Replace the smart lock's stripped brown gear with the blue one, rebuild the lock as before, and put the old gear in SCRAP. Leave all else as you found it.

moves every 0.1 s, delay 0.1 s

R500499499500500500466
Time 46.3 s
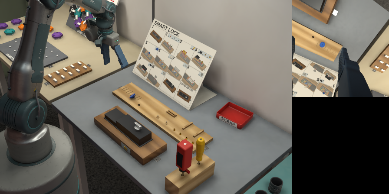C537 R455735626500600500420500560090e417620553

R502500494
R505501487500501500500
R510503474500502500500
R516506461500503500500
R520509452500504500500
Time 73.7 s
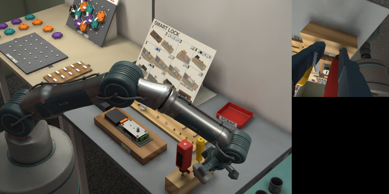C537 R541758483467586538425500434036e479661482

R490511508
R492503507
R493498506
R493498505
R495498503
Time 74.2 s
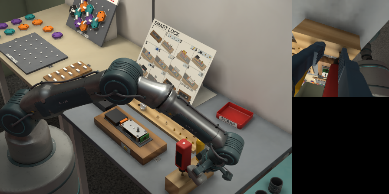C537 R537762486467587537425500434036e479659484

hold
hold
R503496495
R507492490499501500500
R509482489496508500500
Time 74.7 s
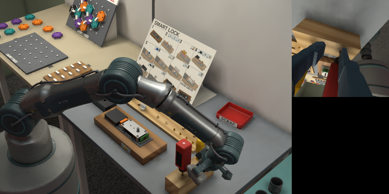C537 R538761486467587537425500434036e479659484

R507470492493517500500
R503459496491524500500
R501455499489529500500
R500455500488531500500
R499456501488531501540
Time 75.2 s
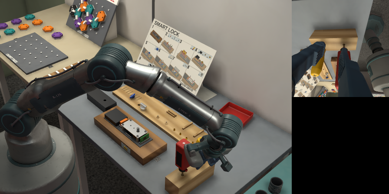C537 R541743483481592534406492468036e471648484

R497460502488531501540
R494465505488530501540
R488474510488530500530
R481482515488531500500
R475490520488531501500
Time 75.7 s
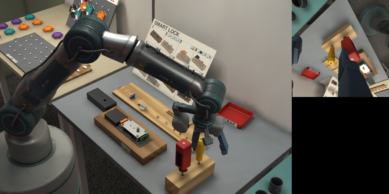C537 R538726486496598520404490526080e456630492

R472496523489531501500
R472502524489530501500
R474507521490527501500
R483517514493517500500
R491527506497508500500
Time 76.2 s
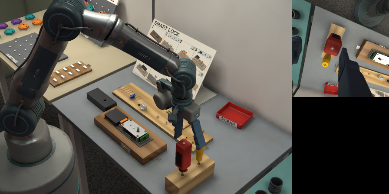C537 R525728498500600501431499572080e441619503

R497535501
R498537499
R498531500
R497521500
R498509500
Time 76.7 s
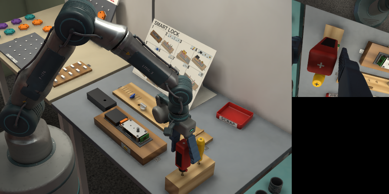C537 R524745498500600500434500575080e448623504

hold
hold
R503499496499500499500
R506500492499500498460
R505500493499500498460
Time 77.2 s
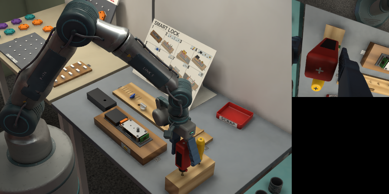C537 R525747497501600499434501575080e449624504

R501498497500500499460
R498498500500500500460
R498498500500500500460
R499498500500500500490
R499498500500500500490
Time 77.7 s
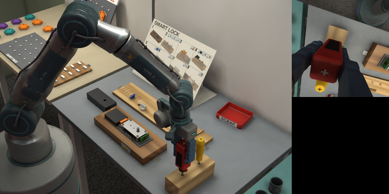C537 R526747496502600499434502575041e450624503

R498498500500500500490
hold
hold
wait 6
R499493499501500501500
R500487498501500502500
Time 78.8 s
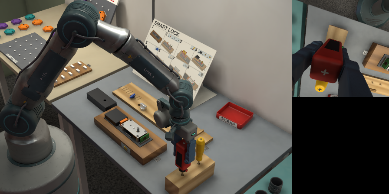C537 R526747496502600499434502575041e450624503

R501476498
R499466499
R499459500
R498458501
R496463507
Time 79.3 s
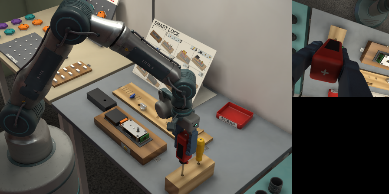C537 R526734496500600500434500575041e445621503

R490470515
R482480528
R476489539
R472495545
R472497545
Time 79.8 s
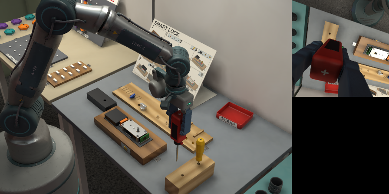C537 R520722507500600499434500575041e434615508

R471497545
R471497545
R472497546
R472497546
R472498545
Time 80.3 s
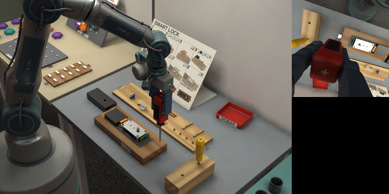C537 R506721531500600499434501575041e424611514

R473499543
R477503536
R483507527
R490511515
R495512506
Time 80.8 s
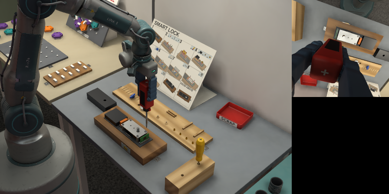C537 R494723552500600499434500575041e419610519

R498507501
hold
hold
hold
hold
R499498499
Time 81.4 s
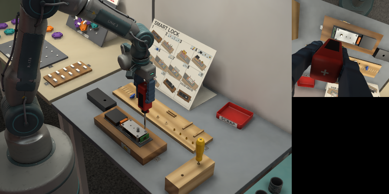C537 R493727553500600500434500575041e420611520

R499499499
hold
hold
hold
R499500500500500499500
R499503501
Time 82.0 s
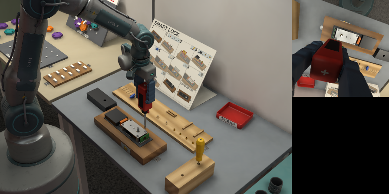C537 R493727553500600500434500575041e420611520

R499505501
R499504500
R499502500
R498499500
hold
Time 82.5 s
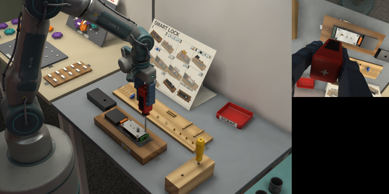C537 R493730553500600500434500575041e422611521

hold
R499502500
R498506499
R498506500
hold
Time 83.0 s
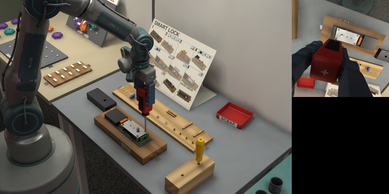C537 R493730554501600500434501575041e422611521

hold
R499506499
hold
hold
hold
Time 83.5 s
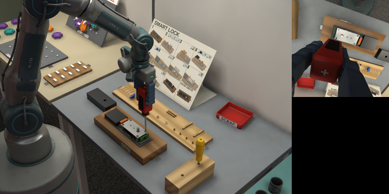C537 R493730554501600499434501575041e422611521

R499506499
hold
R499506499
hold
hold
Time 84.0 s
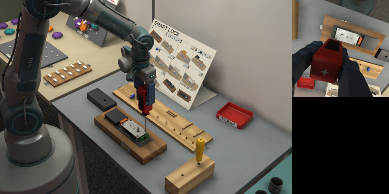C537 R493730554500600499434501575041e422612521

hold
R499506499
hold
hold
hold
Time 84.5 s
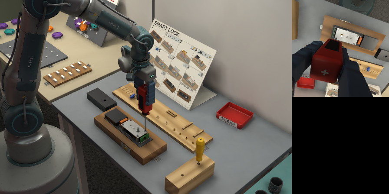C537 R493729554500600499434501575041e422611521

R498506499
hold
hold
hold
hold
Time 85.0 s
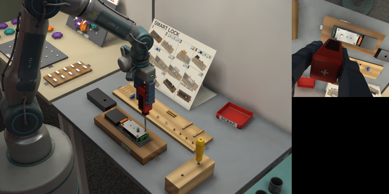C537 R493729554501600499434501575041e422611521

hold
hold
R499507499
hold
hold
